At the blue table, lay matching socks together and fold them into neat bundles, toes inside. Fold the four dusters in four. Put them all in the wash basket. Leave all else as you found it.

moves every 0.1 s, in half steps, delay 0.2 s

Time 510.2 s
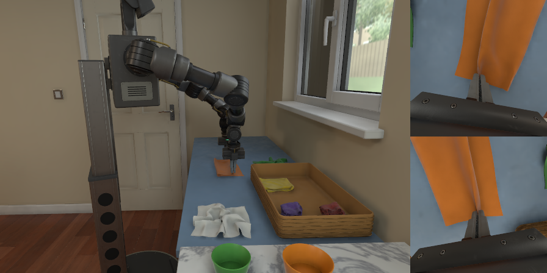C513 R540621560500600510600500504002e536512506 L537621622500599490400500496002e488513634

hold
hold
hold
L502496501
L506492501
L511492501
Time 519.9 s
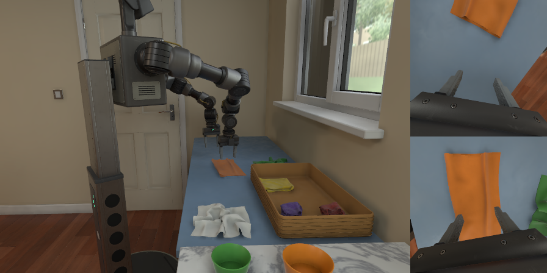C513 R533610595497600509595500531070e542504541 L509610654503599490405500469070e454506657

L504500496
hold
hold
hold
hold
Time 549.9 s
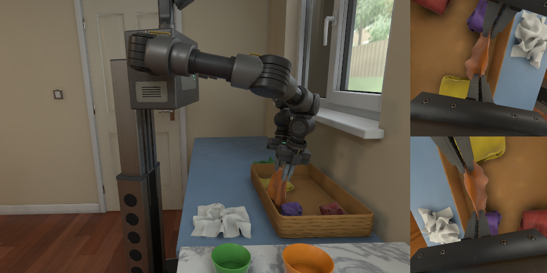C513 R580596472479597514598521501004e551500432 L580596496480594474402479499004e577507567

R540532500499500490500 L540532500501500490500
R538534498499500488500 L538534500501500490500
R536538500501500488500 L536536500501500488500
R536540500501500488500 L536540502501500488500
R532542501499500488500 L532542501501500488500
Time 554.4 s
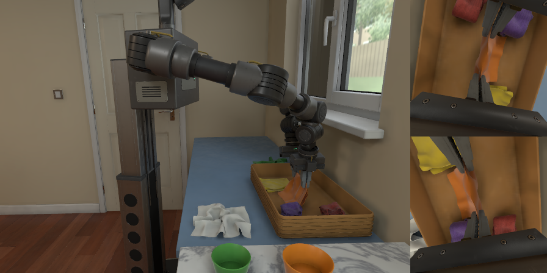C513 R596598472503599514600496500004e550503428 L595598496503596474400503499004e577506568

R444434500 L446432500500500504500
R441432498 L443432498
R439436498 L441436498
R434446499e490464457 L436446499
R426460500e490464463 L428460499
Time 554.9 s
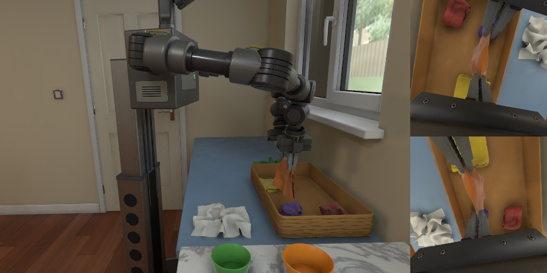C513 R581581471501599514600499500004e548494415 L581581496501596473400500499004e580496573

R418476500e491466469 L421478498
R414490501 L415492499
R411504499 L413502499
R413512499 L415510499e497510472
R430522499 L430522499e495518472
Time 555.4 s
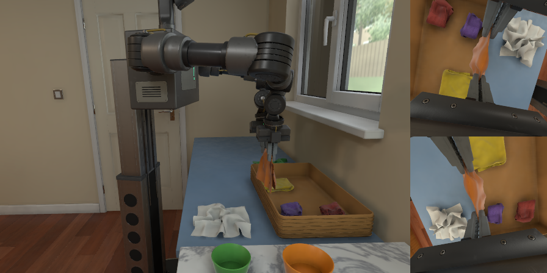C513 R558575471501599514600499500004e545489406 L558575496501596473400500499004e580495570

R444530500 L446530500
R464528500 L464528500
R476520500 L478520500
R488510501 L488510501
hold
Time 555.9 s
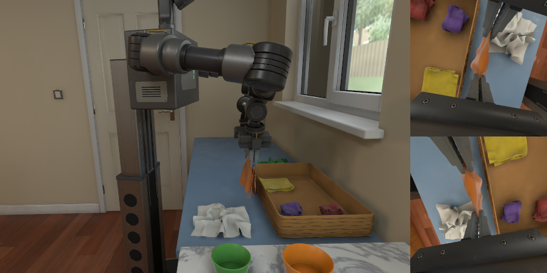C513 R547581471500599514600500500004e543495404 L547581495500596474400500499004e578501564

hold
L500500500
hold
hold
hold
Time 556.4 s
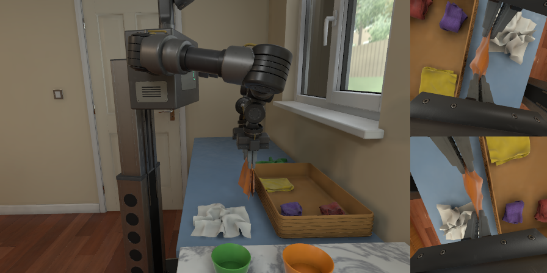C513 R547582471500599514600500500004e543495404 L547582496500596474400500499004e578501564

hold
hold
hold
hold
hold
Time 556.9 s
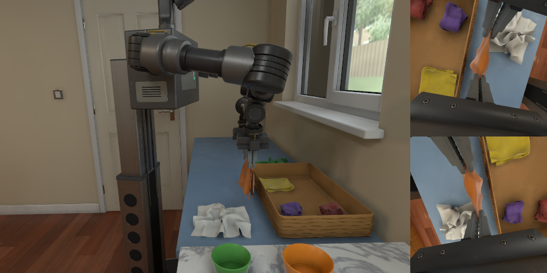C513 R547582471500599514600500500004e543495404 L547582496500596474400500499004e578501564

hold
hold
hold
hold
R500512500 L500510500
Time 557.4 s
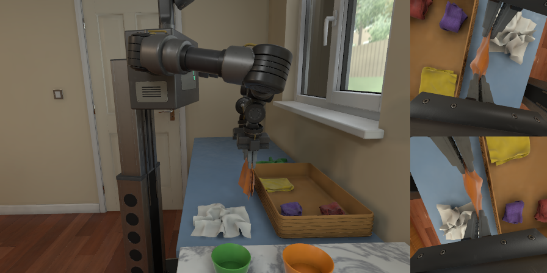C513 R547582471500599514600500500004e543495404 L547582496500596474400500499004e578501564

R500524500 L500522500
R504534500 L504534502
R512538499 L512540501
R524542500 L524542502
R536538500 L536538500
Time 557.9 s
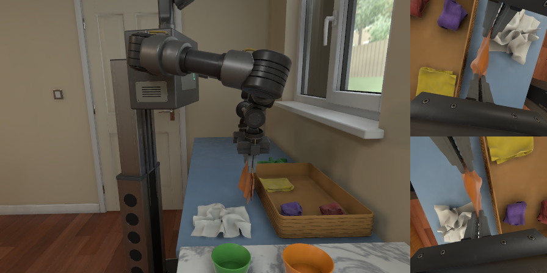C513 R548588471500599514600500500004e542500405 L548588495500596474400500499004e577506565

R544530501 L544530501
R550522501 L550524501
R552518501e510498521 L552518501
R552518501500500500500 L552516501
R552516501500500502500 L552516501500500502500
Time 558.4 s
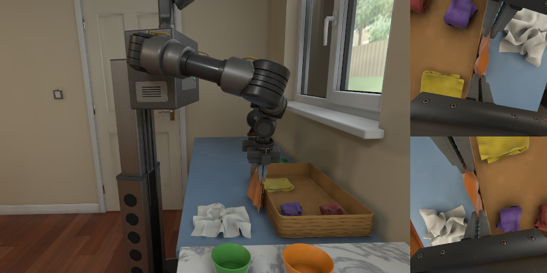C513 R561596471500599514600500501004e543503408 L561596496500596474400500499004e576510570

R552514501500500504500 L552516501500500504500
R552514501500500504500 L552514501499500506500e502494504
R554514500500500504500 L552514501499500506500
R552516501499500506500 L552514501499500506500
R550518501499500506500 L550518501501500506500
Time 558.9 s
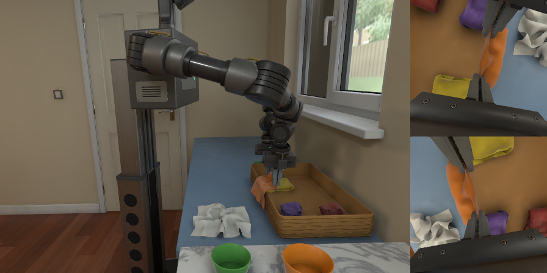C513 R573600472496599514600504501004e546504416 L573600496496596474400495499004e576509571

R548524501499500508500 L548524501501500506500
R546528499499500506500 L546528501501500506500
R542532500 L544532501500498504500
R542536500500500500500 L542534502
R540540500 L540538502
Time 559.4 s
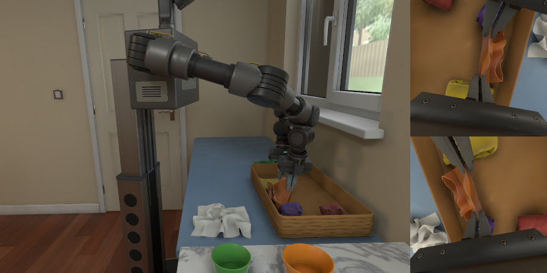C513 R586607472490599514599510501004e549507432 L586607496490596474401490499004e575512566

R538540500500500498500 L538538500500500498500
R536536500 L534536500500500496500
R530530499500500496500 L530528501
R524520500e484528560 L520520502
R516512498e488520537 L514514501500500498500
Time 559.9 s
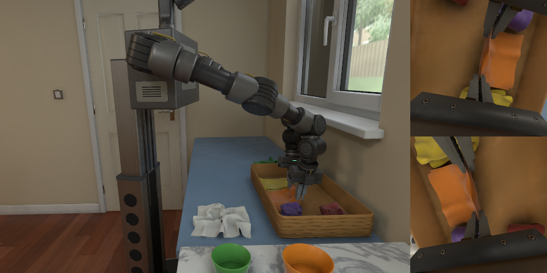C513 R595616472490598514600510501004e547516454 L595616496491596474400491499004e572516558

R508506499e492512521
hold
hold
hold
R508500499500500496540 L508500499500500496540
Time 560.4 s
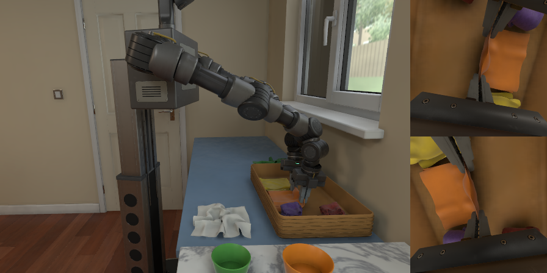C513 R597618472491599514600508501004e546519459 L597618496492596473400492499004e571517556

R516500498499500490540e506492483 L516500500501500490540
R524500500501500486540 L524502502501500486540
R528500499500500482539 L528502499500500484532
R524502502500500484500 L526500499500500484500
R520500500501500490500 L518500500501500488500
R510500501500500496500 L510498499
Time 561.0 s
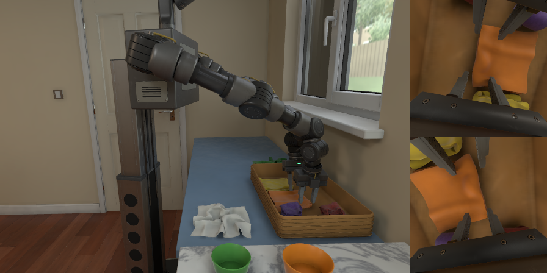C513 R603618472504599514600496501055e547517453 L603618496503596474400503499055e571517557

hold
hold
hold
R498484498500500498500 L498484500500500498500
R496464498 L498464500
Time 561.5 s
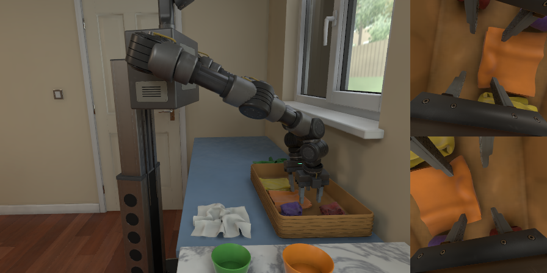C513 R604618472505599514600495501055e547517454 L604618496506596474400506499055e571517557

R496440496502500496500 L494442503500500498500e521458530
R488432499 L486434501500500498500e523450532
R479426494 L479430506e522454536
R471430493500500500500 L471432507
R475444493 L475444509
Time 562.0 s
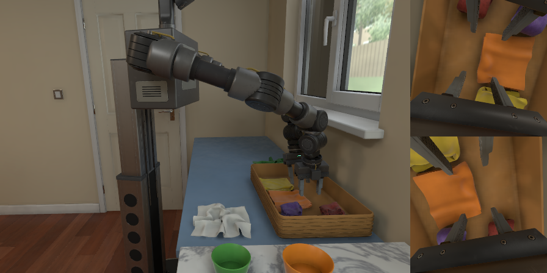C513 R603606471508599514600492501055e550506434 L602606496508596474400508499055e576508565

R481464494 L483464506
R490482497e501482486 L492482503
hold
L500500498
hold
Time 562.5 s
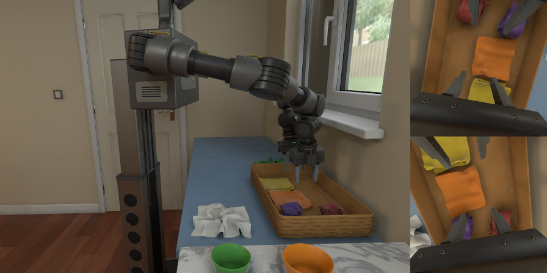C513 R598596470508599514600492501055e550500425 L598595498508596474400508499055e578503570

hold
hold
L500500502 B496500495
L500500502 B485500483
R498498500 B470501466
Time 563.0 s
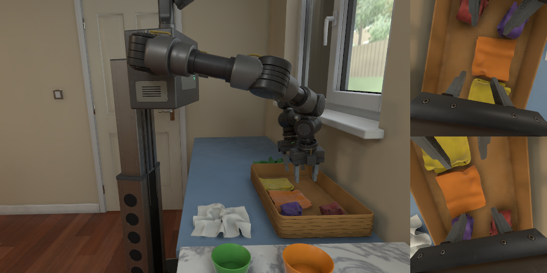C513 R597596470508599514600492500055e549500425 L598596498507596474400507499055e578503570

R490494497 L490494497 B457502451
L483490494 B448503440
B443503437
B444503438
R500498506 B449503444
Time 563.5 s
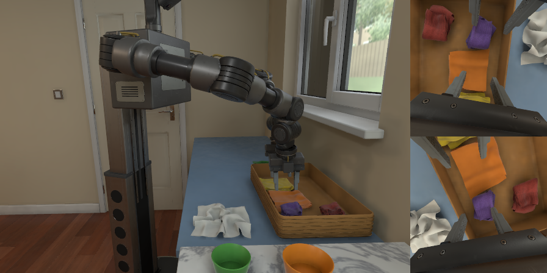C513 R565596451510599513598492483055e509500416 L570596478502596473402507517055e564503554

B460502456
B474501474
R513508499 L513508499
L507504501500500500500
hold
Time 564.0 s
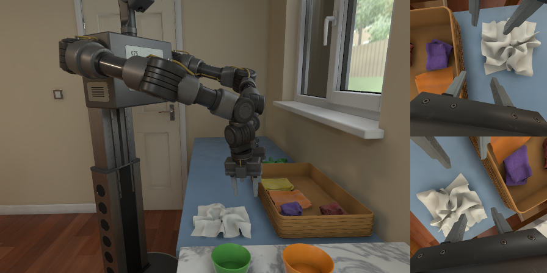C513 R537596442512599511595492469055e478500415 L546595469499596473405508530055e550503543

hold
hold
hold
R500498500
hold
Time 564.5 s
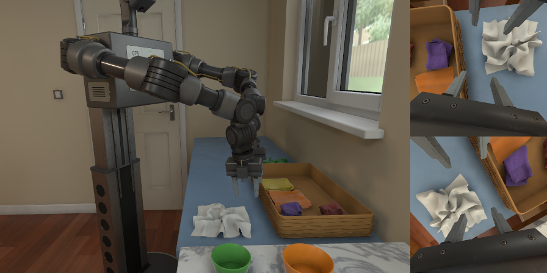C513 R538596442512599511595492469055e479500415 L547595469499596473405508530055e551503544

hold
hold
R497500499500498500477 L496500502500498500477
R493506490501494502500 L487506501503494501500
R489516476499488503500 L476516500507488501500
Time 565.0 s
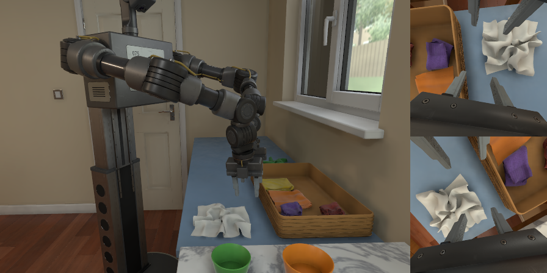C513 R538596443512599511595492470055e479500415 L547596469499596473405508530053e551503544

R484526463500480504500 L462526499511480504500
R480532454499474507500 L455532503513472505500
R476532452499472507500 L451532502515470504500
R477532453499472507500 L451532502515472504500
R481526462501478506500 L461524502511478504500
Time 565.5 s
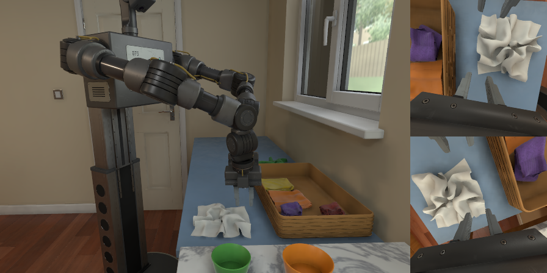C513 R534602433505599512599497488032e478502415 L537602470500598482401502511032e546509537

R488518473500484504500 L470518502508484503500
R494508487 L486508502
hold
R500500500 L501500502500500500500
hold
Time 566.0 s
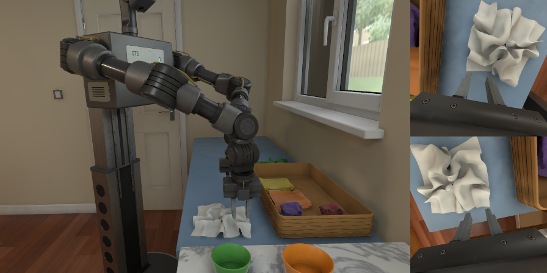C513 R531606427500599512600500500032e479504417 L531606470500599488400500499032e542512532

hold
R480500505500502500500 L484500503500502500500
R458500510500506500500 L466500507500504500500
R435498512498512501500 L445498509502506499500
R421498515498514501500 L433498512502508499500e494504492
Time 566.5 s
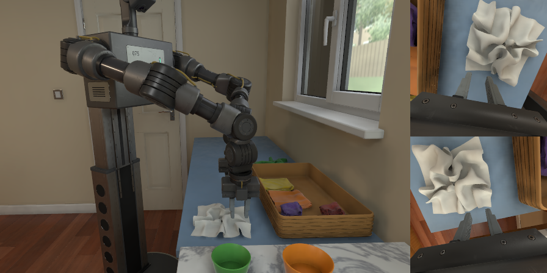C513 R527607428500599512600500498032e476504412 L528606471500599488400500501032e542513533

R413498517497514499500e445496435 L427498513503510501500
R413500517500514500500 L430502514503510501500
R419512514500512500500 L429514512
R426528511501510502500 L434528510500504500500
R443534506 L447532504
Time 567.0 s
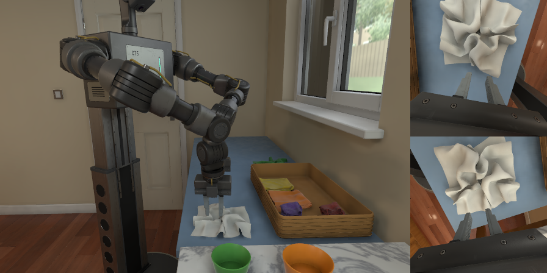C513 R506607432502599510599499486032e462504397 L510607474499599490400500508032e539516530

R463530501 L466530502500502500500
R483520501 L483518501
hold
hold
hold
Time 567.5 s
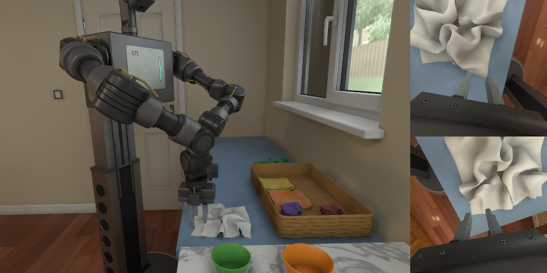C513 R498613432502599510599500484032e457509394 L502613474499599490400500509032e534521528

R498506501 L500508500500502500500
R500516500 L499516498500504500500
R500526500 L500526500500506500500
R501530502 L500530500500508500500
R502532504 L500532500500508500500
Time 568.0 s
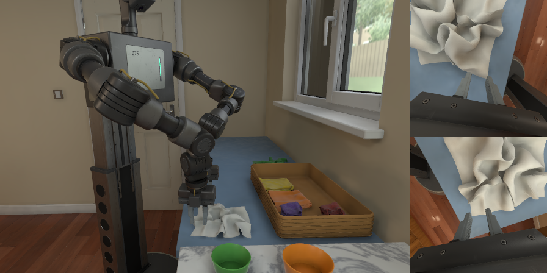C513 R498616432501599510599500484032e457511395 L502616474499599490401500512032e534522528

R501530502 L499530498500508500500
R500524500 L500526500500506500500
R500518500 L500518500500504500500
R500510500
hold
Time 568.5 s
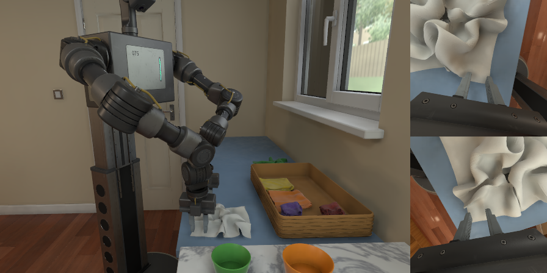C513 R498623433501599510599500484032e457516398 L502623474498600490402500518032e531526528

hold
L500500500
R500502500 L500502500
R500504500 L500504500
R500506500 L498506501
R500506500 L498506501
hold
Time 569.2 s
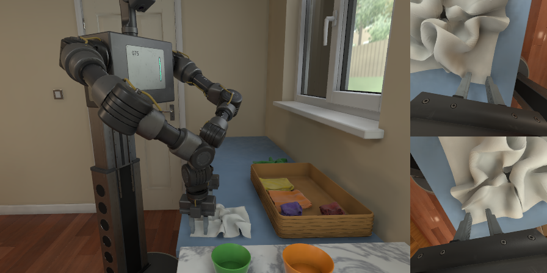C513 R498624433502599510599500484032e457516398 L502624474498600490402500518032e531526528

L500506500
R500506500500500500500
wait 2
R500506500500500500490 L500506500500500500490
R500504500500500500490 L500504500500500500490
R500504500500500500490 L500504500500500500490
R500506500500500500490 L500506500500500500490
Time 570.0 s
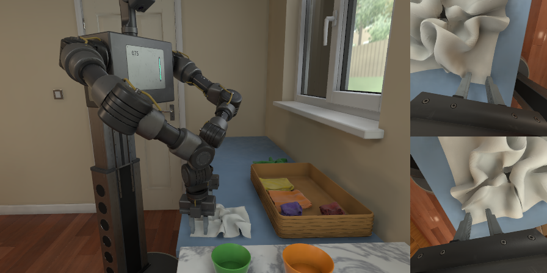C513 R498624433502600510599500484022e457516398 L502624474499600490402500518022e531526528

R500506500500500500490 L500506500500500500490
R500504500500500500490 L498504501500500500493
R500504500500500500490 L500504500500500500494
R500506500500500500494 L500506500501500502495
R500506500501500502494
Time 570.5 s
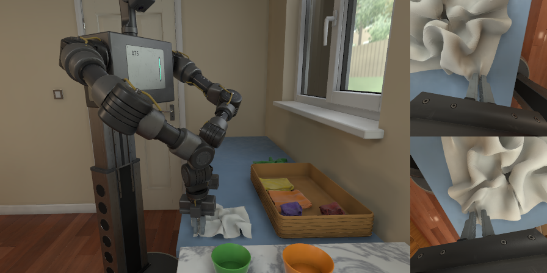C513 R498624433502600509599500484012e458516398 L502624474499600490402501518004e531526528

R498506501501500502495 L500504500
hold
hold
hold
R500504500
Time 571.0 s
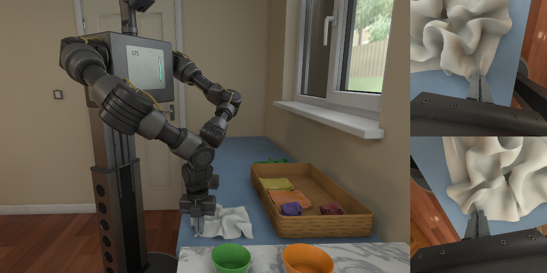C513 R498624433502600509599500483002e458516399 L502624474498600490402500518002e531526528

hold
R500506500 L500506500
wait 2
R500490500502498499500 L503490503500498500500
R502472499502496499500 L506472508500496500500
R506448499500494500500 L508448512500494500500
R507432501500494500500 L507432516500492500500
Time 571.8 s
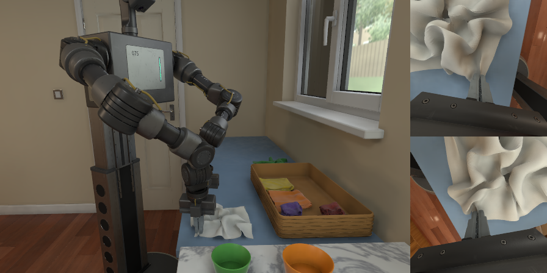C513 R498621433502599510599500485002e457515397 L502621475498600490401500517002e532525529

R506420504500494500500 L509422520500492500500
R502416505501492502500 L508418523500492500500e535448509
R500416504 L504416524e538426501
R498416505 L504416529e535410495
R493418508500502500500 L500418535e531408497
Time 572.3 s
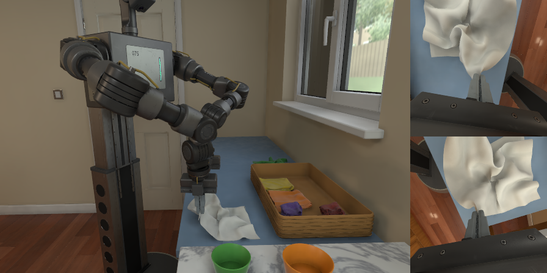C513 R499601434501599510600500490002e458502392 L504601480499599489401501510002e541513532

R491418510 L497418537e528404499
R488422512 L493420538e522408501
R486420513501500502500 L489420540501502502500e515418504
R476424515502502504500 L481424541502502504500e510414502
R468428517501502506500e499444494 L470426542502502505500e505414502
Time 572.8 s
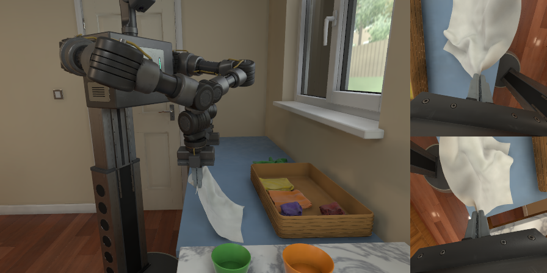C513 R497580436502599510599499489002e457489388 L503580489499599489401500511002e548490532

R459432521501500508500e504430500 L460430542504500509500e501452497
R452436524500498511500e503428503 L453436541502500510500e502448504
R455444522500498511500e501438502 L457444537500500511500
R462454519502500510500e501442506 L464454532501500508500
R471468513501500508500e500456504 L472468521503500507500
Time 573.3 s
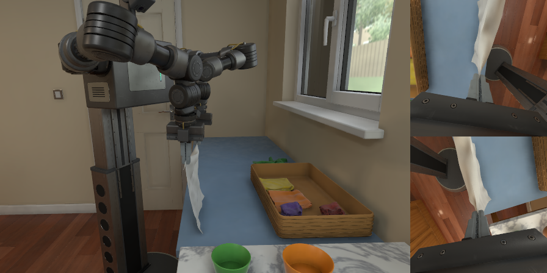C513 R487562441496599510599506489002e456472388 L494562500493599490401494512002e549473533

R479478507 L480478513
R490490502502500504500 L490488507
L497496503501500502500
R500500500
hold
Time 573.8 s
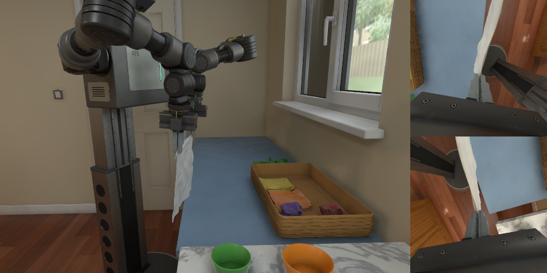C513 R482557443491599512599510489002e456466388 L489557503489599491401490511002e548468533

hold
hold
hold
hold
hold
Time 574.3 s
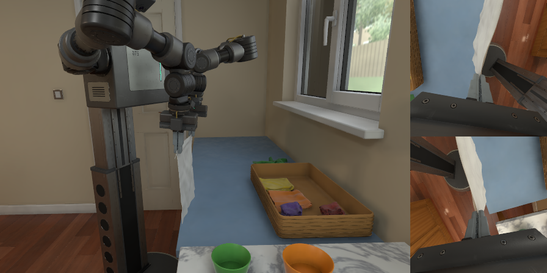C513 R482557443492599512599510489002e456466388 L489557503489599491401490511002e548468533

hold
hold
hold
hold
hold
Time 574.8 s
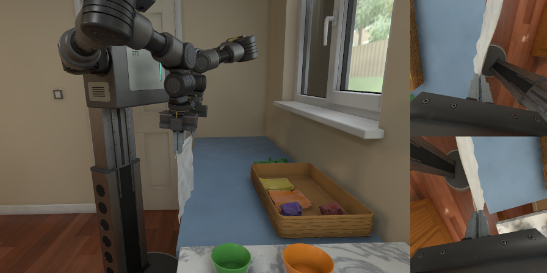C513 R482557443492599512599510489002e456466388 L489557503489599491401490511002e548468533

hold
hold
hold
hold
hold
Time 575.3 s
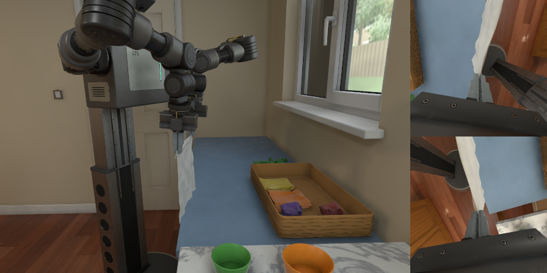C513 R482557443491599512599510489002e456466388 L489557503489599491401490511002e548468533

hold
hold
hold
hold
hold
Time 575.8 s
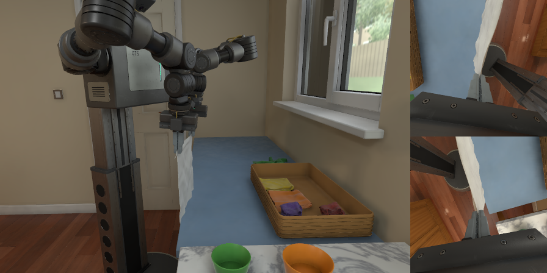C513 R482557443492599512599510489002e456466388 L489557503489599491401490511002e548468533

hold
hold
hold
hold
hold
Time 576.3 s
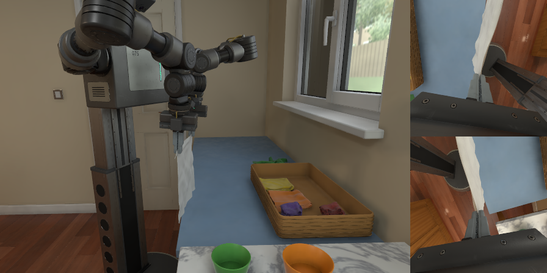C513 R482557443492599512599510489002e456466388 L489557503489599491401490511002e548468533

hold
hold
hold
hold
hold
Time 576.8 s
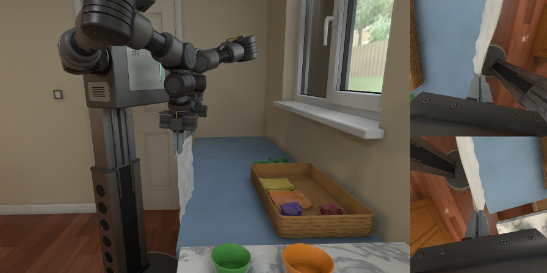C513 R482557443492599512599510489002e456466388 L489557503489599491401490511002e548468533

hold
hold
R507508501499504503500 L513508499499504503500
R517518503500508504500 L529518496501508506500
R536528502500508509500 L548528494502506510500
